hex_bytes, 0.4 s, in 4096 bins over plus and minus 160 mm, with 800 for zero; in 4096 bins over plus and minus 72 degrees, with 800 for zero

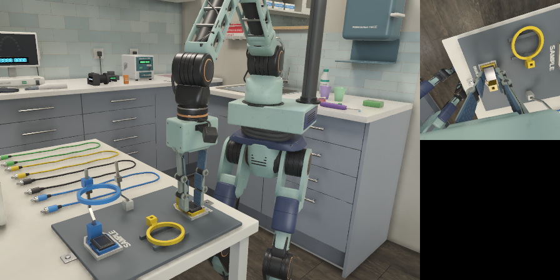R -33 332 677, 0 100 0, -74 -1 -67, 30. Camera 367, 1 28 96, 100 -2 0

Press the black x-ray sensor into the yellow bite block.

8047FA86F800800800FFF
